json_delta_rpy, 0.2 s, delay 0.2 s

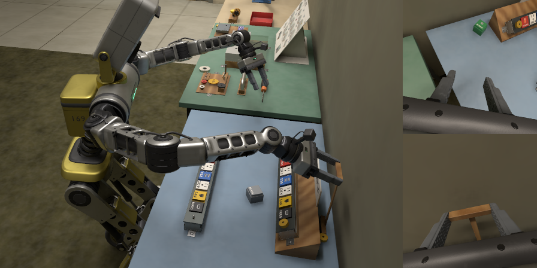R 719 -371 1052, 91 -17 -37, -18 -98 0, 71. L 591 224 997, 42 -48 -77, -75 -66 0, 51. Base. Camera 345 -1169 1747, 0 81 -58, 100 1 1

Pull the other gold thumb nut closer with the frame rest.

{"right": {"position": {"x": -3.5, "y": -19.3, "z": -0.1}, "grip": 0.45}}
